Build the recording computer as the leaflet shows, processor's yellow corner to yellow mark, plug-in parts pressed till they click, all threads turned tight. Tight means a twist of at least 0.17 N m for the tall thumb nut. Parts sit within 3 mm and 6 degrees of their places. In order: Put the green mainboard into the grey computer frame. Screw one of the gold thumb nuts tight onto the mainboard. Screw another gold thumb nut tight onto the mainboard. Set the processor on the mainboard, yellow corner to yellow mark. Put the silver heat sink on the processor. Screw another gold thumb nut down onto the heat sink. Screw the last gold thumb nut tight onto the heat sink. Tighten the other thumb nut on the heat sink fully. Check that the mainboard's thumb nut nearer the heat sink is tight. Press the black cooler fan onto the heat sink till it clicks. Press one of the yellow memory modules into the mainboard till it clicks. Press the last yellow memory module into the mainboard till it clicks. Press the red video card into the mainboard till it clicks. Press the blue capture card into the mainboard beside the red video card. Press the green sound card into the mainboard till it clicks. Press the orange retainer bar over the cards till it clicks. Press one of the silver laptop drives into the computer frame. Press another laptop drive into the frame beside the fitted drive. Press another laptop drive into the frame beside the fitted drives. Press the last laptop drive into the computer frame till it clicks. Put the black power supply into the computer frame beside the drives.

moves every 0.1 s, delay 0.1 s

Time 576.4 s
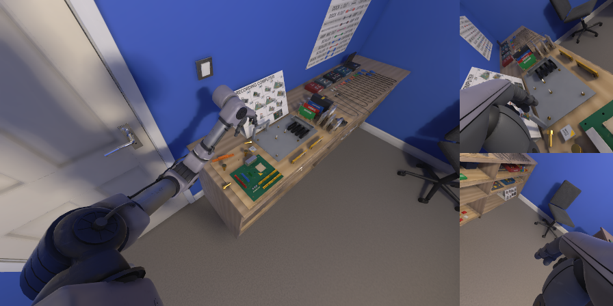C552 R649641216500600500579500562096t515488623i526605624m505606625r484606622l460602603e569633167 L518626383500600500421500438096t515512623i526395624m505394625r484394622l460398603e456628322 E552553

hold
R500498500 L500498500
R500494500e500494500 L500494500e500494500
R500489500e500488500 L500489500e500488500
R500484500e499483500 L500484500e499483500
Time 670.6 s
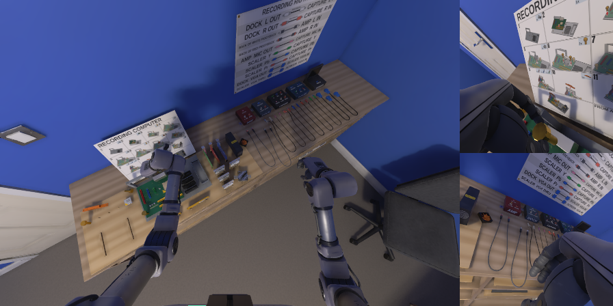C566 R588670306500600500499500600031t515523624i523570625m505570626r487570622l467570609e587649206 L410695318500600500600500500008t515468624i522436625m505455562r488457556l472460551e449649237 E500566

L510530507
L505528503
L502521501
L500511500
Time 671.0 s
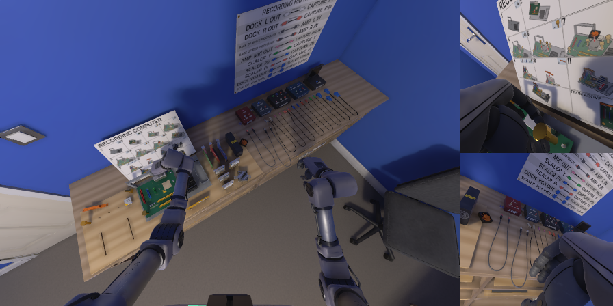C566 R588670306500600500499500600031t515523624i523570625m505570626r487570622l467570609e587649206 L416706322500600499600500500008t516468624i522436625m505455562r488457556l472460551e452647241 E500566

hold
hold
hold
L500501500
L499503500499500500500
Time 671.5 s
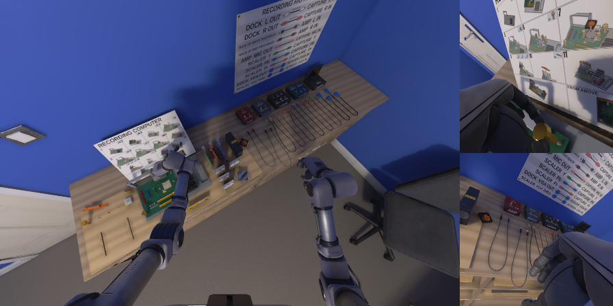C566 R588670306500600500499500600031t515523624i523570625m505570626r487570622l467570609e588649206 L416709322500600500600500500008t516468624i522436625m505455562r488457556l472460551e452647242 E500566

L499505501498500500500
L500505501
L500505500t504477491
L500506499
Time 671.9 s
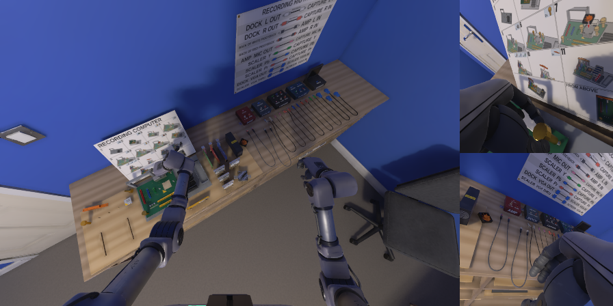C566 R588670306500600500499500600031t515523624i523570625m505570626r487570622l467570609e588649206 L416711322500600498600500500008t516468624i522436625m505455562r488457556l472460551e452647243 E500566

L500506500
L500505501
L500503500
hold
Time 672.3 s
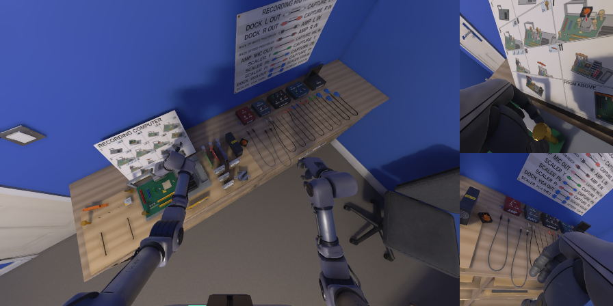C566 R588670306500600500499500600031t515523624i523570625m505570626r487570622l467570609e588649206 L416713322500600498600500500008t515468624i522436625m505455562r488457556l472460551e452646244 E500566

hold
L499500500501522500500
L498499501502544500500t504479493i498519493
L498499500502553500500t505482494i499517494
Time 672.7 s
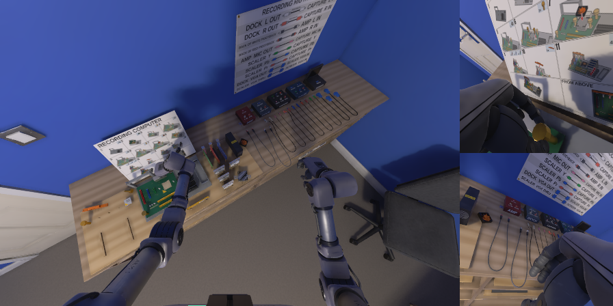C566 R588670306500600500499500600031t515523624i523570625m505570626r487570622l467570609e588649206 L416713322500600498600499497008t515469624i522436625m505455562r488457556l472460551e451648240 E500566

L498499501501555500500t504483494i499516494
L498499502501554500500t504484495i499515495
L499499502501554499500t503485495i499514495
L499499502500554499500t502485496
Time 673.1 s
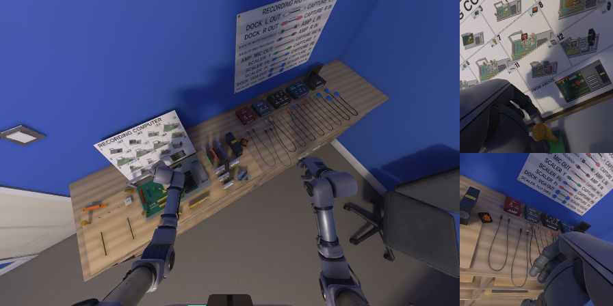C566 R588670306500600500499500600031t515523624i523570625m505570626r487570622l467570609e588649206 L415713322499600499563500422008t516469624i522436625m505455562r488457556l472460551e444652224 E500566

L500499502500554499500t502486496i499513496
L500499502501555499500
L501499502500555499500
L501499502500555499500
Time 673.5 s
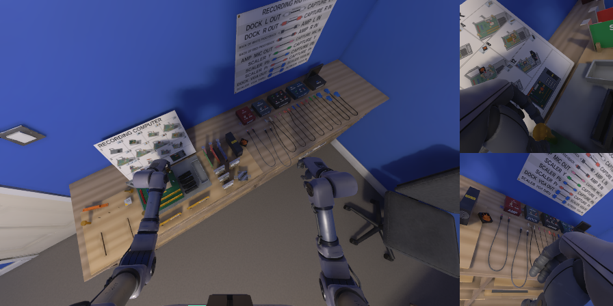C566 R588670306500600500499500600031t515523624i523570625m505570626r487570622l467570609e588649206 L415713323499600499491499400009t516469624i522436625m505455562r488457556l472460551e428650221 E500566

L502499502500554498500
L502499501499555498500
L502499501499555498500
L502499501499550499500
